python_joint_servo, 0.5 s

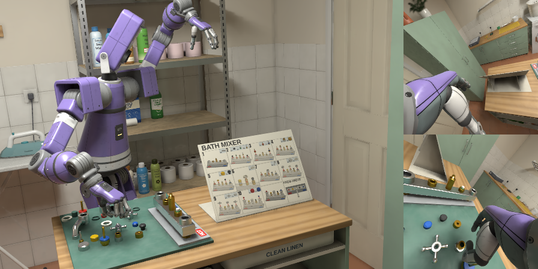R joints 13 46 15 93 59 -70 -22, 430 -445 90, 0 0 -100, 97 23 0, 13, tips 17 27 106, 17 67 108, 7 44 74, -10 41 66. L joints 16 133 35 95 126 -83 28, 348 279 616, 0 0 -100, -100 0 0, 96, tips 15 12 123, 21 -106 124, 4 -106 125, -13 -107 122. Torso joints 525. Base. Camera 1454 -1400 704, -55 80 -24, 83 55 -7
right.servo_j([0.224, 0.809, 0.257, 1.626, 1.030, -1.223, -0.382])
right.gripper.move(0.013)
right.move_thumb(0.017, 0.027, 0.106)
right.move_index(0.017, 0.067, 0.108)
right.move_middle(0.007, 0.044, 0.074)
right.move_ring(-0.010, 0.041, 0.066)
left.servo_j([0.281, 2.329, 0.614, 1.665, 2.191, -1.442, 0.485])
left.gripper.move(0.096)
left.move_thumb(0.015, 0.012, 0.123)
left.move_index(0.021, -0.106, 0.124)
left.move_middle(0.004, -0.106, 0.125)
left.move_ring(-0.013, -0.107, 0.122)
torso.move(0.525)
base.move(0.000, 0.000, 0.000)

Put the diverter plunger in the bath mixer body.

right.servo_j([-0.019, 0.862, 0.536, 1.501, 1.311, -1.269, -0.809])
left.servo_j([0.279, 2.329, 0.614, 1.665, 2.190, -1.442, 0.485])
